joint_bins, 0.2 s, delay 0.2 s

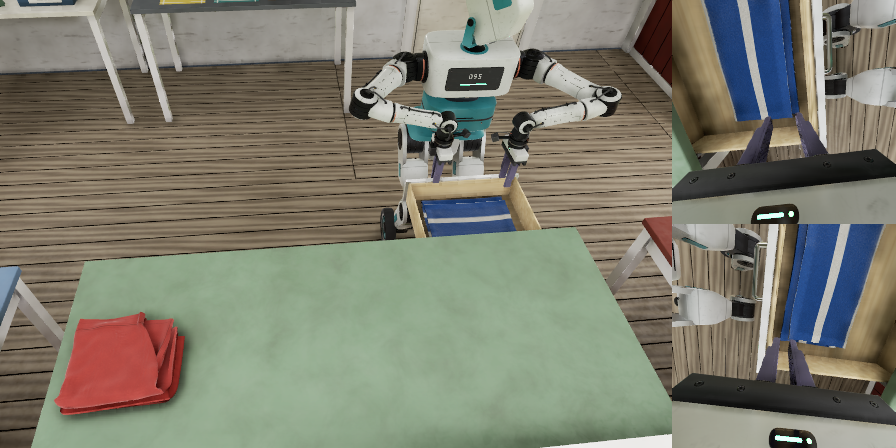R joints 96 39 -106 128 86 -78 -4, 334 -131 820, 1 0 -100, 100 3 1, 17. L joints 91 41 -100 125 82 -82 -3, 359 135 820, 5 0 -100, -100 -4 -5, 43. Torso joints 298. Base. Camera 1686 -621 2125, -66 5 -75, 7 100 1

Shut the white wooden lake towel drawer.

126 130 128 134 130 128 131 17 128 128 128 128 128 128 128 86 128 128 128 128
